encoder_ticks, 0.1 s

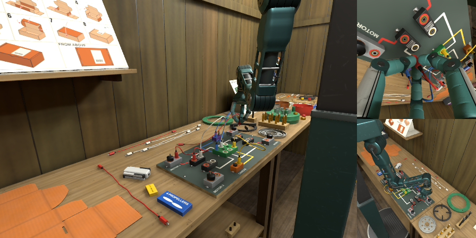R joints 47 8 110 -5 -106 -158, 292 -204 113, -14 43 -89, -29 84 45, 6, tips 0 -9 150, 10 6 151, -10 6 151. Torso joints 735. Base. Camera -172 689 396, 69 -68 -27, -71 -71 -3
2586,2141,3304,1989,841,249,6,0,-9,150,10,6,151,-10,6,151,735,0,0,2048

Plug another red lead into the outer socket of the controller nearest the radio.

2594,2124,3231,2002,922,245,28,0,15,132,-23,-13,121,23,-14,120,735,0,0,2048
